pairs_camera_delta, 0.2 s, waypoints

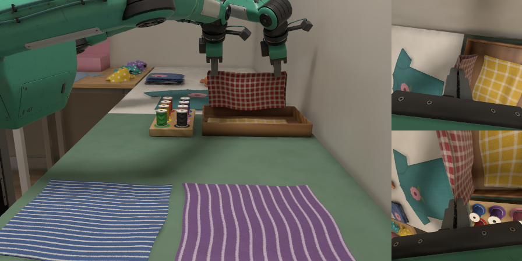R 60 -188 1154, 4 67 74, -4 74 -67, 3. L 257 -184 1150, 20 66 73, -3 75 -67, 3. Base. Camera 321, 1 -96 -29

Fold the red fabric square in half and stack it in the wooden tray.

R: position x=-1 y=+12 z=+3 rotation rx=+0.7 ry=+0.4 rz=-0.3 grip=+2 | L: position x=-1 y=+12 z=+4 rotation rx=+0.5 ry=+0.1 rz=-0.4 grip=+2 | base forward=+0 left=+0 turn_left=+0.0
